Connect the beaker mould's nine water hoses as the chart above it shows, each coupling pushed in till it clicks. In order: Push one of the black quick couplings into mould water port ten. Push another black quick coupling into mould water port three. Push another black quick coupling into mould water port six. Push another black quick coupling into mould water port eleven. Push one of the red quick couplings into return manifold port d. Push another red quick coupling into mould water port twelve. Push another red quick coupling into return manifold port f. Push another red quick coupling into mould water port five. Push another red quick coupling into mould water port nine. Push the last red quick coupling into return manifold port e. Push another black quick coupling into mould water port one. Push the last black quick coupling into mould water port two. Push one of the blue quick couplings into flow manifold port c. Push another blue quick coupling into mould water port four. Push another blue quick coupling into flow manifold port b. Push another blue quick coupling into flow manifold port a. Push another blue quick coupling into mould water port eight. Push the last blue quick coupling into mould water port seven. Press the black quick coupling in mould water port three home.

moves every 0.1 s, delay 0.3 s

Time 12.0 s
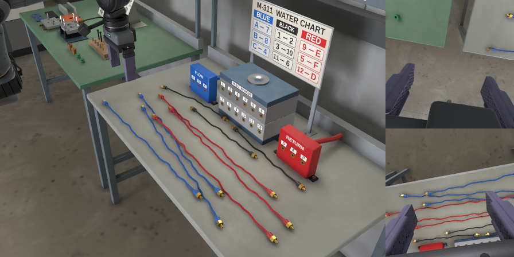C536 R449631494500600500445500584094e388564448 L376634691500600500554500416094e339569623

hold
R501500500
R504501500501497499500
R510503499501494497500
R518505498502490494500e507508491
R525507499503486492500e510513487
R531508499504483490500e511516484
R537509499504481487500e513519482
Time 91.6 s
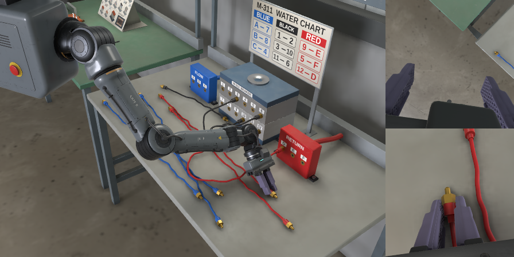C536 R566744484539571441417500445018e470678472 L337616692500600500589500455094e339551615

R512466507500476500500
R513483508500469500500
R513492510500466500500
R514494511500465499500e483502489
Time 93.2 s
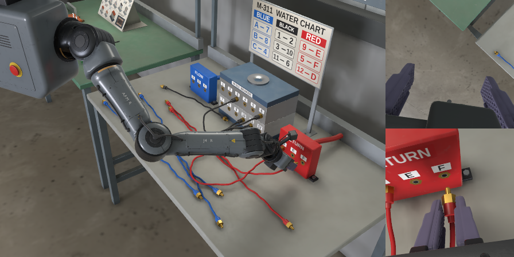C536 R587730501559571538554500416018e475665460 L337616692500600500589500455094e339551615

hold
hold
hold
hold
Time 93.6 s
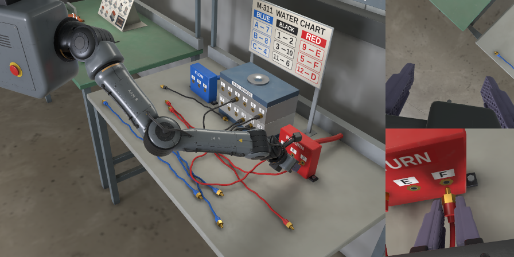C536 R589731502559571538554500416018e476665462 L337616692500600500589500455094e339551615

R500500500
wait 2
R502500502500499501500
R505500504
R508499505499499501500
R509499505
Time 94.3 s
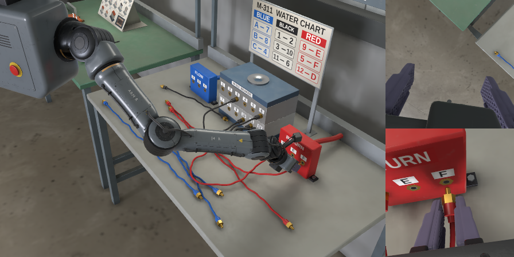C536 R589731503559571538554500416018e477664462 L337616692500600500589500455094e339551615

R509498506500500499500
R508497506
R510496507501500498500
R512495508
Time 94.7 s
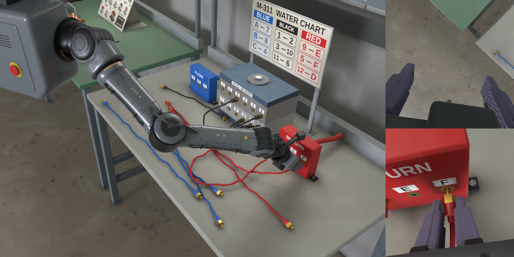C536 R592731504557572538555500417018e481663465 L337616692500600500589500455094e339551615

R514494509502500497500
R515493510
R513493508
R513492508
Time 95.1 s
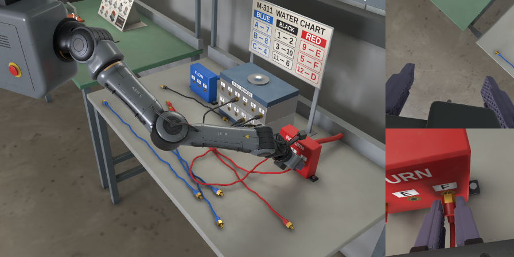C536 R594731505558572539555500417018e483662467 L337617691500600500589500455094e339551615

hold
hold
R508495505501500498500
R503498502500500499500
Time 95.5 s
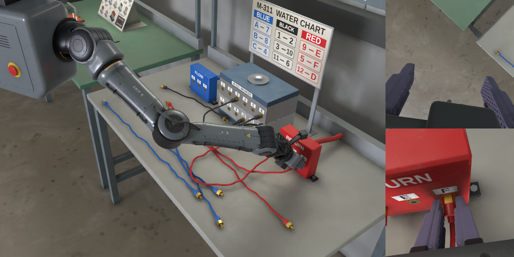C536 R594731506558572539555501417018e483662467 L336617691500600500589500455094e339551615

R500500501500500500500e497504500
R499501500
R498501500500499500500
hold
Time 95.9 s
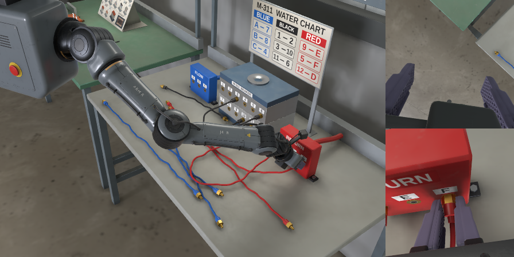C536 R594731506557573538555500416018e483662467 L337616692500600500589500455094e339551615

hold
hold
R498501500500500501511
hold
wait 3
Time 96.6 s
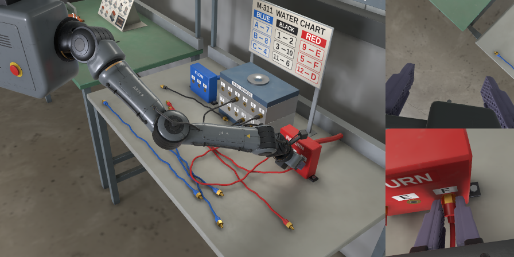C536 R594731506557572538555500417018e482663467 L337616692500600500589500455094e339551615

hold
R497496498
R491488495
R480476498500498500500
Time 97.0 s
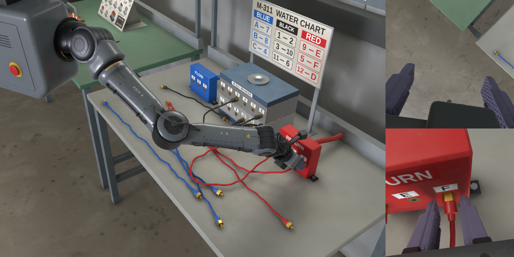C536 R594732505557573538555501417029e482663467 L337616692500600500589500455094e339551615

R468463507500495500500
R461459520500492500500e475501476
R459463533500490500500e481503485
R459468543500488500500e488501491
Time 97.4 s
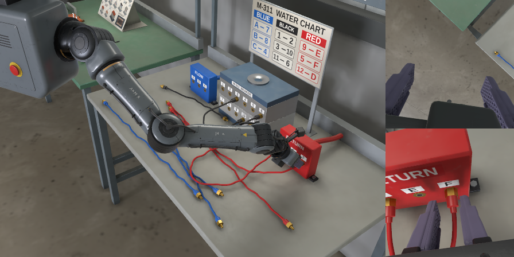C536 R587724505556573539557500418029e475662458 L337616692500600500589500455094e339551615

R458472547501486500500e494499495
R457477548501484501523e498499498
R456481549501483501500
R456484552501481500500
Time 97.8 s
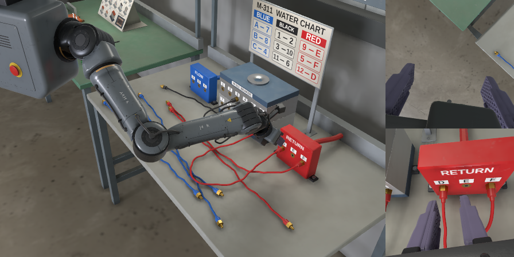C536 R569708520550572548569500428029e468662452 L337616692500600500589500455094e339551615

R455487552501480500500
R454489552501479500500
R454492552501478500500
R453497552500478501500
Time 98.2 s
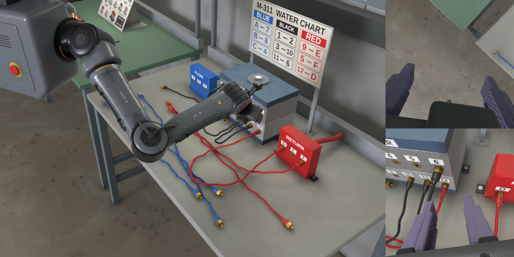C536 R550700541536572559586500448051e470661453 L337616692500600500589500455094e339551615

R453500552501478501500
R453504551501479500500e521498520
R453508550501480500500e522498524
R454512549501480501500e523497527
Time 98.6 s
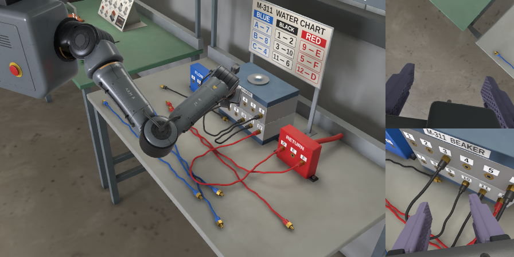C536 R530698564515572568597500478052e478659459 L337616692500600500589500455094e339552615

R456516548501481501500e522499532
R456520547501482500500e519505537
R456522546501483500500e512514541
R457525546501485500500e504523546
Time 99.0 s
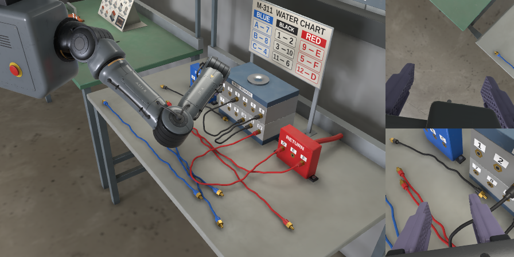C536 R509702585494571570600501508052e488658470 L337616692500600500589500455094e339551615

R458527545501486500500e498527548
R459529544501486500500e493527549
R461531542500487500500e489525549
R467528535500490500500
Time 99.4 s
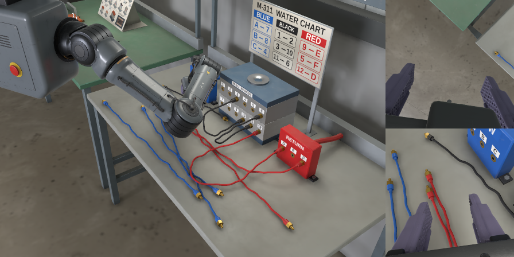C536 R490712606477571567595501531052e490667490 L337616692500600500589500455094e339552615

R477519524500493500500
R489510511
R497504503500499500500
hold
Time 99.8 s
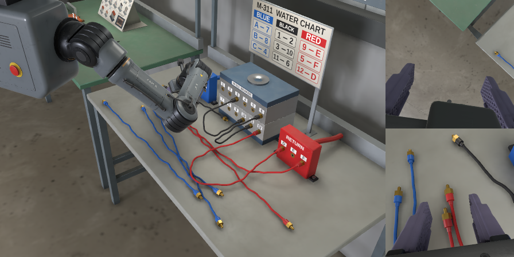C536 R474725622466570562588501548052e486675508 L337616692500600500589500455094e339552615

hold
R499506504500500500477
R497514507
R495522510
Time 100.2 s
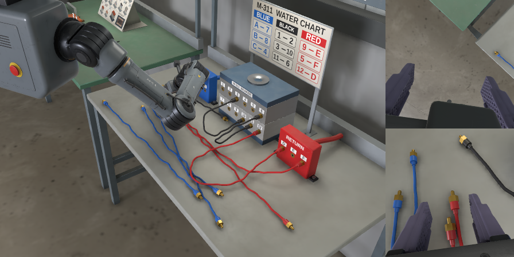C536 R473726624464571561587501549052e486676509 L337616692500600500589500455094e339552615

R495528511500500499500
R495529509
R497525506
R499518502
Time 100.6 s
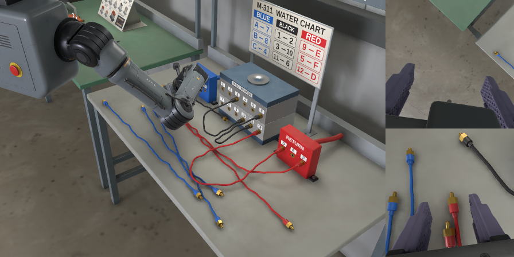C536 R471734628464571561587501550046e483679513 L337616692500600500589500455094e339552615

R500511500501500500500
R500505500
hold
hold
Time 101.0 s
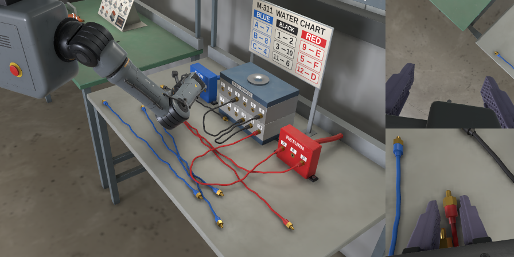C536 R470744630465571561587500550029e481680516 L337616692500600500589500455094e339552615

R501500500500500499471
hold
hold
hold
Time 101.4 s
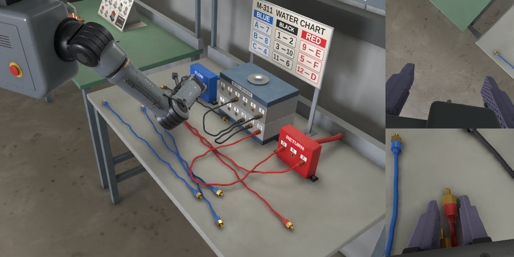C536 R470744630465570562587499550029e480680516 L337616692500600500589500455094e339552615

hold
hold
hold
hold
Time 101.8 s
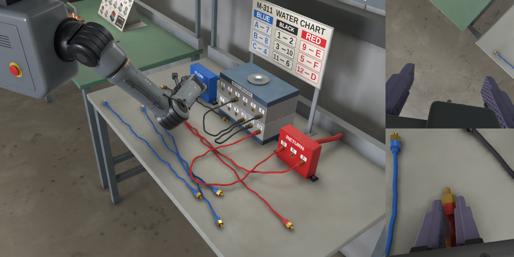C536 R470744630465571562587499550018e480680516 L337616692500600500589500455094e339552615

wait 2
R501489499
R505477496e505496494
R515465487499502501500e510491485
R524457478499504501500e516485475
R530454472500507500500
R532457470500511500500
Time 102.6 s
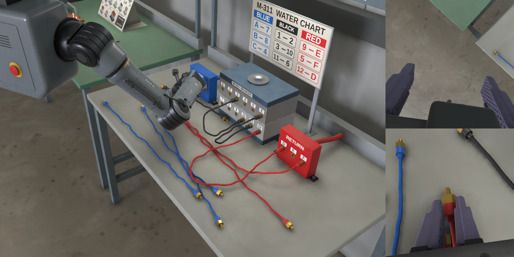C536 R473735627466571562587500549018e483678512 L337616692500600500589500455094e339551615

R533460468500515501500
R536463466500519501500e507480456
R539469464500524500500e501481454
R541475462500528500500e496482454
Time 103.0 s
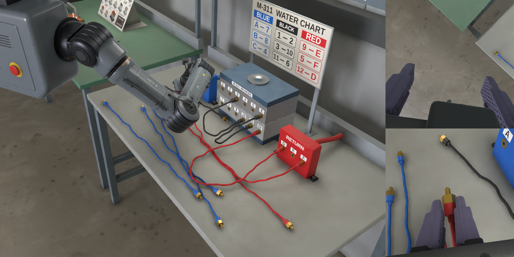C536 R487716614476571567594500533018e490669495 L337616692500600500589500455094e339551615

R542482461500531500500e489488458
R542489461500533500500e483496464
R542495460500534500500e480502471
R542498459499534500500e480506477
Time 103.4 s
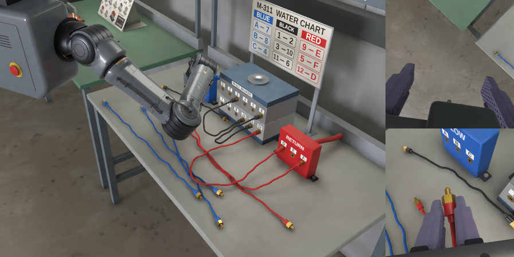C536 R505704597505571571600501493018e488662475 L337616692500600500589500455094e339552615

R544500456499533500500e480507482
R546502454499532500500
R546506453499530499500
R546511457499526499500
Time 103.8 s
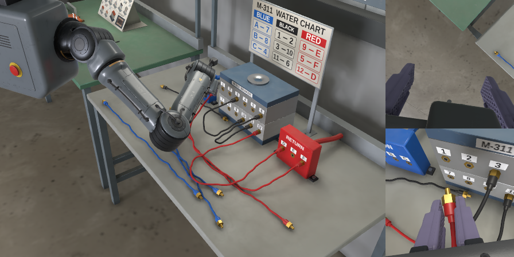C536 R524702579538571559584501445018e480663464 L337616692500600500589500455094e339551615

R541520471500518500500
R534526487500511500500
R524522499
R515513505
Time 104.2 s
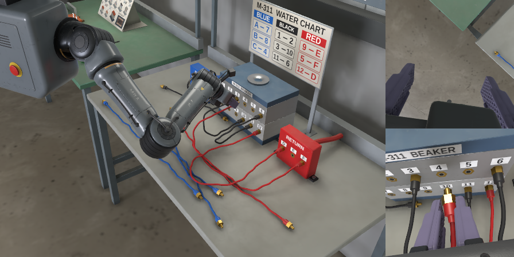C536 R543706562557571541558501419018e475665461 L337616692500600500589500455094e339551615

R507506504499500500500
hold
hold
hold
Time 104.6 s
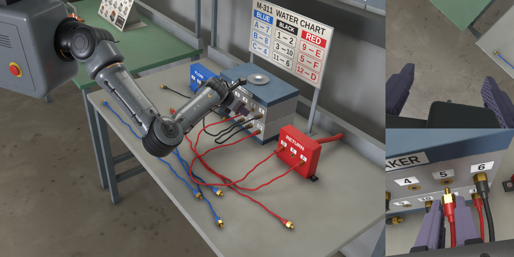C536 R551712562559571538554500416018e477666464 L337616692500600500589500455094e339551615

hold
hold
R502501502500501500500
R505501504501502500500
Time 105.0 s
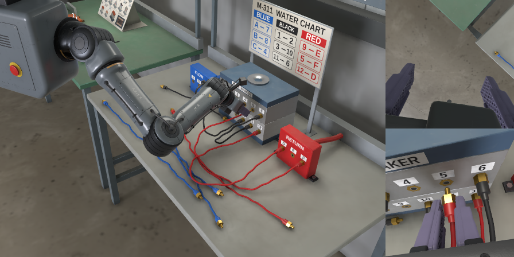C536 R551713562559571538554500416018e477666464 L337616692500600500589500455094e339551615

R508500505
R509499505
R508498505500500499500
R509497506501500498500
R511496507e502502505
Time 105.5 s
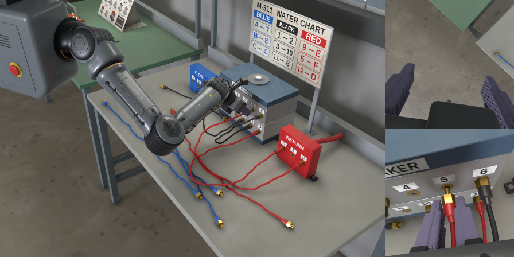C536 R553713564560571538553501415018e479666467 L337616692500600500589500455094e339551615

R512495507502500498500
R514494508
R515493509502500497500
R512493508
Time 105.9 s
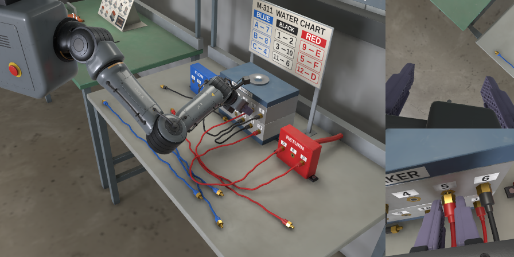C536 R554713565560571537553500415018e480667468 L337617691500600500589500455094e339551615

hold
hold
R508496505502501498500
R503499502502500500500
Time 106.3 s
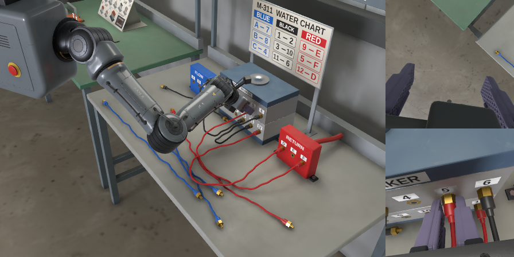C536 R555713565560571537553500415018e480667469 L336617691500600500589500455094e339551615

R500500501501500500500
R499501500500500500500
R498502500
hold
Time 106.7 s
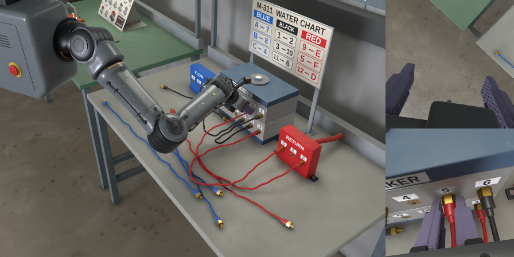C536 R555713565559571538553500415018e480667469 L337616692500600500589500455094e339551615

hold
R498502500500500501511
hold
hold
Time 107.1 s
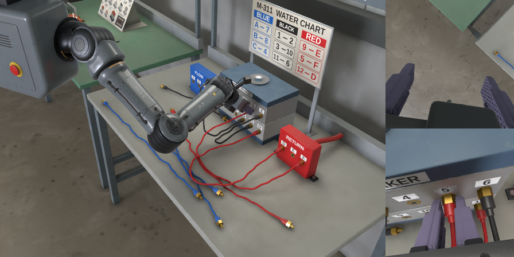C536 R555713565560571538553500415018e480667468 L337616692500600500589500455094e339551615

hold
hold
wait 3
R498494498
R491487494
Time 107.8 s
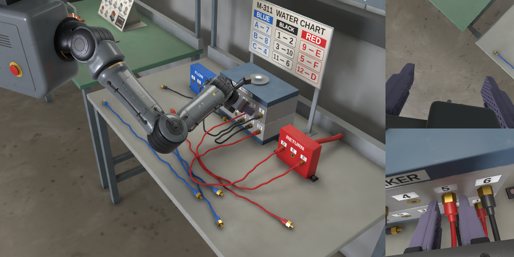C536 R554714565559571537553500415029e480667468 L337616692500600500589500455094e339551615

R477480496500496500500
R460474502501490499500e488499485
R449477514502483498500e486500484
R444489528503474497500e488500487
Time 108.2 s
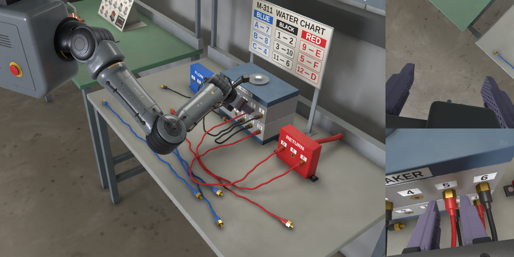C536 R550708564559571539555501416029e478666465 L337616692500600500589500455094e339551615

R444496536504468497500e492500491
R445500536505466497500
R446504534506465497523
R446510533506464498500
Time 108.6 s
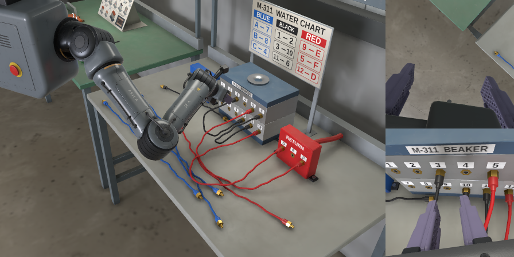C536 R526702574543567560581501441029e473666460 L337616692500600500589500455094e339551615

R446518533506465499500
R447527532506468500500e509509519
R448535530506471500500e507515525
R451540527505475501500e505517529
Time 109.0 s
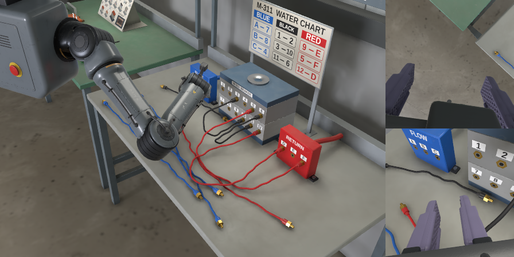C536 R503707589508560579599501489029e475666462 L337616692500600500589500455094e339551615

R461536521503481501500e503516527
R474526514502488500500
R486515507501493500500
R495507502
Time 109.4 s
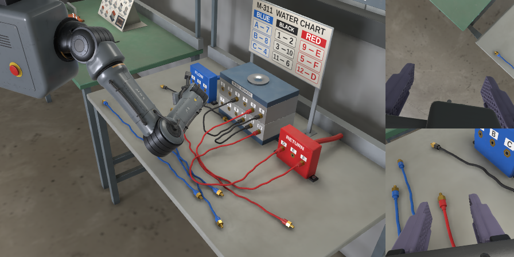C536 R482722600478555581597501526052e477673473 L337616692500600500589500455094e339551615

hold
hold
hold
R499506506500500500477
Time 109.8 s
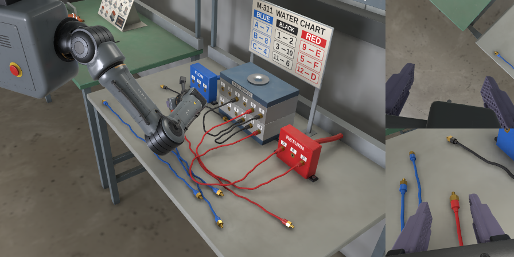C536 R479726602473554580595501532052e477675476 L337616692500600500589500455094e339551615

R497512513
R494519521
R493526524
R495529520
R497526513
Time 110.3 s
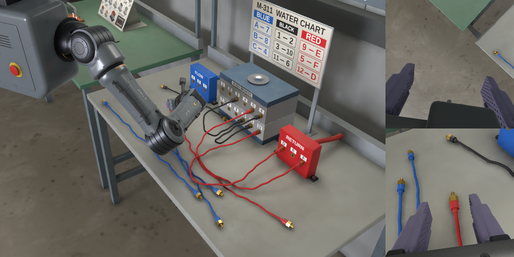C536 R478730606473554580595501532052e476678481 L337616692500600500589500455094e339551615

R498519506
R499512501
R500507499
hold
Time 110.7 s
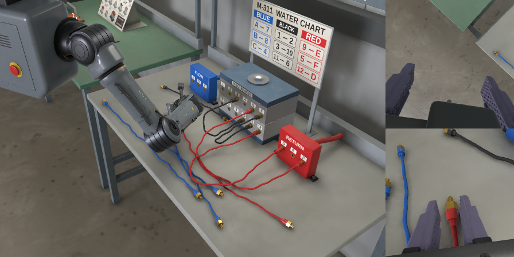C536 R476742613473554580595501532029e474683489 L337616692500600500589500455094e339551615

hold
R500499500500500500471
R500500500
hold
